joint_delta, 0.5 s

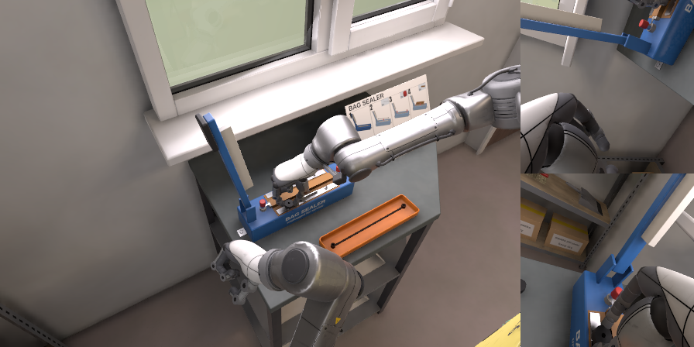R joints 56 48 -81 108 50 -39 24, 598 -77 804, 0 0 -100, 52 85 0, 9, tips 16 33 134, 17 67 135, 7 49 68, -11 47 60. L joints 9 12 -50 126 -41 -111 19, 450 170 872, 10 57 -82, -100 7 -7, 9, tips 17 -33 122, 19 -69 123, 6 -47 80, -11 -44 71. Torso joints 731. Base. Camera 152 238 1506, 60 -32 -73, -52 -85 -5

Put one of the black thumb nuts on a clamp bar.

R491498508502480489520504t500497500i500503500m500500500r500499500 L500500500500500500500499t500500500i500501500m500500500r500500499 B500500500
